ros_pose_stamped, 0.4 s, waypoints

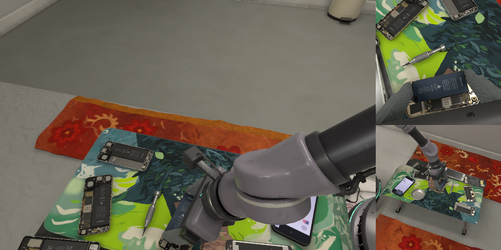R 397 564 459, 39 26 -88, 54 -84 0, 96. Camera 232 648 941, 57 -34 -75, -51 -86 0
pose: {position: {x: 0.3973, y: 0.5636, z: 0.4592}, orientation: {x: -0.931, y: -0.275, z: -0.230, w: 0.069}}
gripper: {position: 0.0962}

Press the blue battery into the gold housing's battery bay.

pose: {position: {x: 0.3990, y: 0.5639, z: 0.4491}, orientation: {x: -0.932, y: -0.271, z: -0.231, w: 0.069}}
gripper: {position: 0.0915}
